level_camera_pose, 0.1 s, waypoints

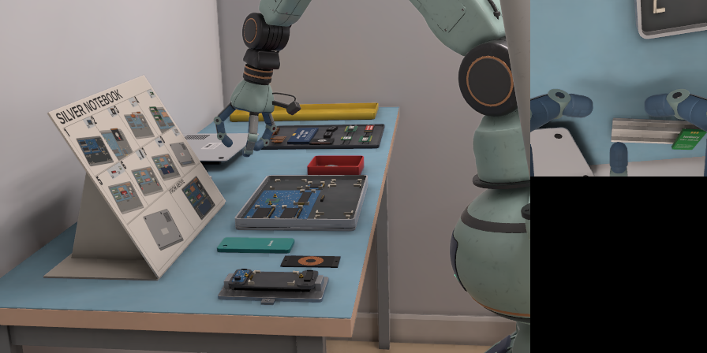R -65 365 1687, -24 97 8, -75 -13 -65, 53, tips 0 -34 136, 30 17 136, -30 17 136. Base. Camera 435, -1 24 97, 100 5 0
R484591672476597508425487435053t500500500i500500500m500500500 B500500500

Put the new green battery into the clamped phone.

R465592665474597502443486419053t500499500
